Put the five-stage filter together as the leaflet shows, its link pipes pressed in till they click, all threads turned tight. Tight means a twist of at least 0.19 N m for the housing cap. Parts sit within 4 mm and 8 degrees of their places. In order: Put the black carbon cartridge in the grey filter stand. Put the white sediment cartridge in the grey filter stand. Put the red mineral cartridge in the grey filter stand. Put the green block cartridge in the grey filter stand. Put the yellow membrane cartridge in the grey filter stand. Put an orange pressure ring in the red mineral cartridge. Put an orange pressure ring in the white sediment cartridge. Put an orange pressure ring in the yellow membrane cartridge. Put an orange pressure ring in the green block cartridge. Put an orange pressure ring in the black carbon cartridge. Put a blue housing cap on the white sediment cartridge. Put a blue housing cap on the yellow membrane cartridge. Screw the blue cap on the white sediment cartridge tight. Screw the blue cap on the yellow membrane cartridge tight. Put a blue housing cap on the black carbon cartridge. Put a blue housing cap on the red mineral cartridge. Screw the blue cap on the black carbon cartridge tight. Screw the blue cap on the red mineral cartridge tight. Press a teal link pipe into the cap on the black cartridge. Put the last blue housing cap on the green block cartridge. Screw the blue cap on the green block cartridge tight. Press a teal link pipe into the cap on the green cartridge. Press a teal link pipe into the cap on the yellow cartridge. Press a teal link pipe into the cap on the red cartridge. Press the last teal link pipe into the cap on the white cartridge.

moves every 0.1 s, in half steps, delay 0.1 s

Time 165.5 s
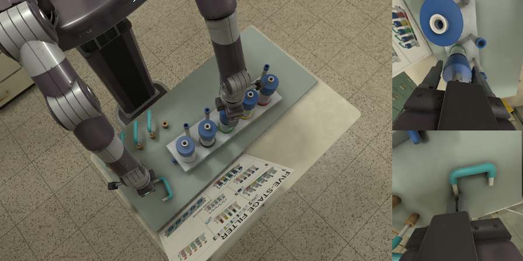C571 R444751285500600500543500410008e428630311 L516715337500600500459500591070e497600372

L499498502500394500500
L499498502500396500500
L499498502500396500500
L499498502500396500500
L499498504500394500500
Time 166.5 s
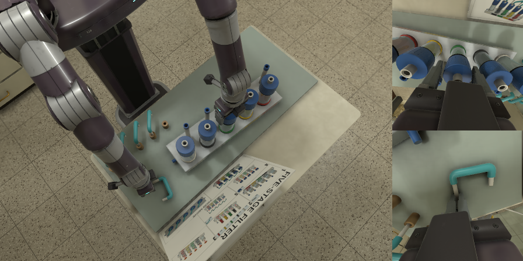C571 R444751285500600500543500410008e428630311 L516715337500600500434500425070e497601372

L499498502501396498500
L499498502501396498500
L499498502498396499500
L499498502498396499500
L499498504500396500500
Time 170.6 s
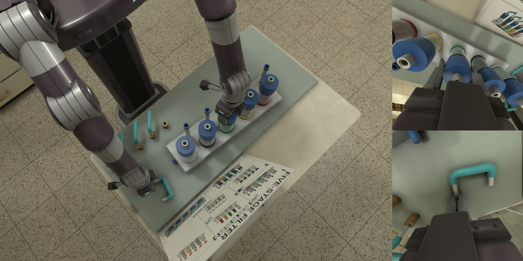C571 R444751285500600500543500410008e428630311 L516715336500600500423500436059e497601372

L501500504500604500500
L501500504502604501500
L501500504500606500500
L501500504500606500500
L501500504500606500500
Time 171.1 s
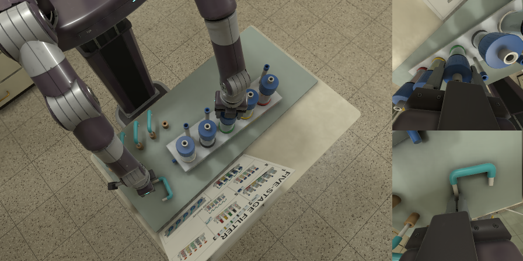C571 R444751285500600500543500410008e428630311 L516715336500600500404500529059e497601372

L501500504500606500500
L501500504500604500500
L501500504500606500500
L501500504500606500500
L501500504500604500500
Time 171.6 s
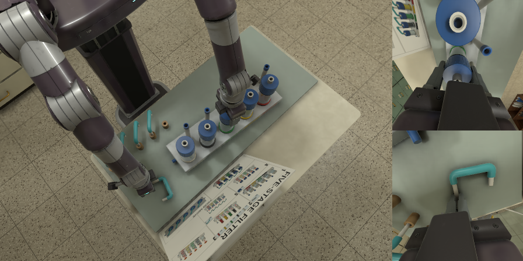C571 R444751285500600500543500410008e428630311 L516716336500600500473500596059e497601372

L501500504500606500500
L501500504500604500500
L501500504500588500500
L501500504500570500500
L501500504500540500500
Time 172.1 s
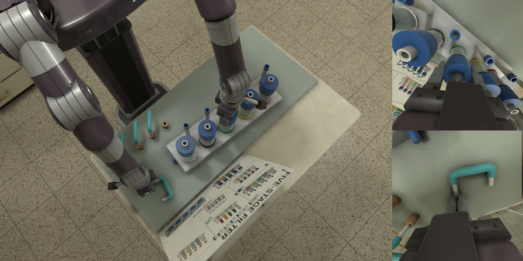C571 R444751285500600500543500410008e428630311 L516716336500600500560500580059e497601372

L501500504500514500511
hold
hold
hold
L499498502500494500500
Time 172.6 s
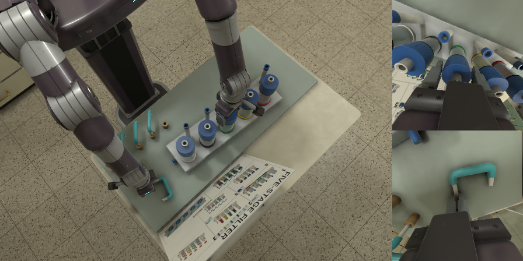C571 R444751285500600500543500410008e428630311 L516716337500600500569500572070e497602372

L499498502500470500500
L499498502500442500500
L499498502500418500500
L499498502500402500500
L499498504501396498500
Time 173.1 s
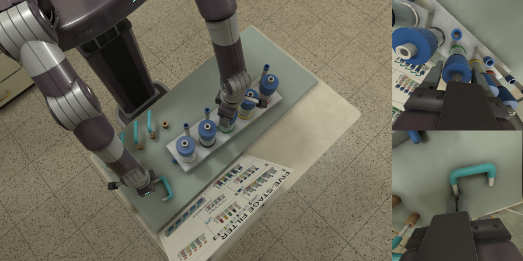C571 R444751285500600500543500410008e428630311 L516716336500600500527500596070e497602372

L499498504501394498500
L499498502500394500500
L499498502500394500500
L499498502500396500500
L499498502500396500500
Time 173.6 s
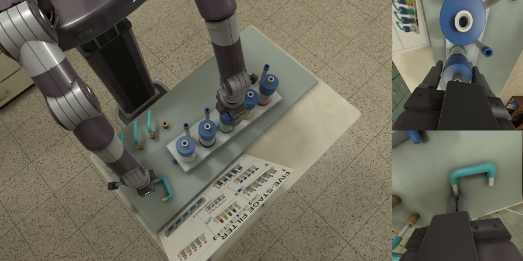C571 R444751285500600500543500410008e428630311 L516716337500600500433500574070e497602372

L499498504500396500500
L499498504500394500500
L499498502501394498500
L499498502501394498500
L499498502498394499500
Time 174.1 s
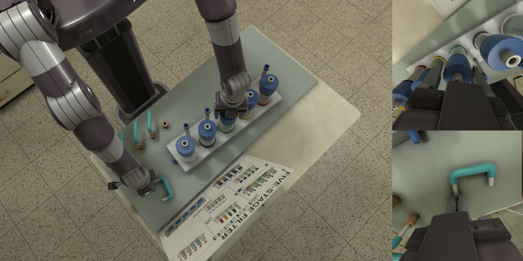C571 R444751285500600500543500410008e428630311 L516716336501600501401501484070e496602372

L499498502498396499500
L499498504500410500500
L499498504500430500500
L499498502500460500500
hold
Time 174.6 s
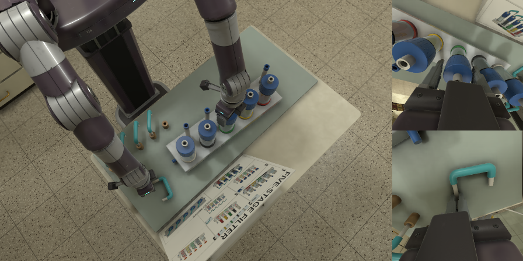C571 R444751285500600500543500410008e428630311 L516716337500600500444500417070e496602372

hold
L499498502498502499460
L499498504498500499460
L499498504500500500460
L499498504500500500490
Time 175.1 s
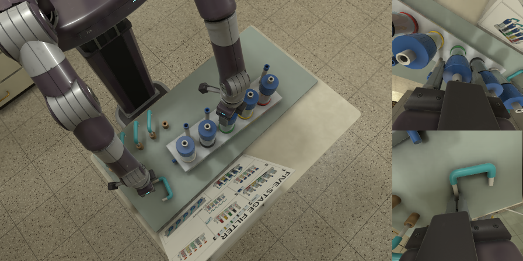C571 R444751285500600500543500410008e428630311 L516716336500600500446500416059e496602372

L499498504500504500490
L499498504500528500490
L499498504500554500500
L501498504500576500500
L501498504500590500500
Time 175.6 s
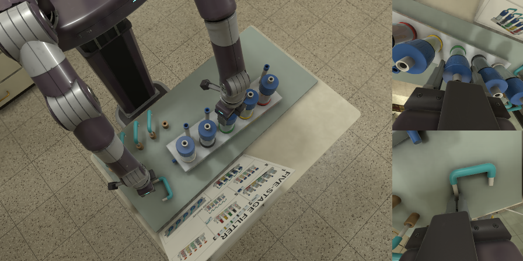C571 R444751285500600500543500410008e428630311 L516716336501600500425500434059e496602372

L501498504502596501500
L501498504502596501500
L501498504502598501500
L501498504502598501500
L501498504502598501500
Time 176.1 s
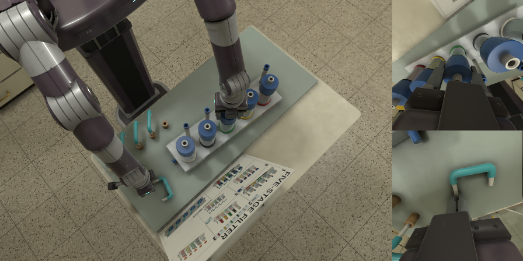C571 R444751285500600500543500410008e428630311 L516716336501600500402501520059e496602372

L501498504502598501500
L501498504502598501500
L501498504502594501500
L501498504502584501500
L501498504502568501500
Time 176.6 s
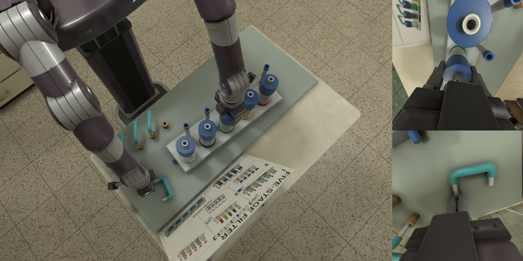C571 R444751285500600500543500410008e428630311 L516716336500600499455501589059e497602372

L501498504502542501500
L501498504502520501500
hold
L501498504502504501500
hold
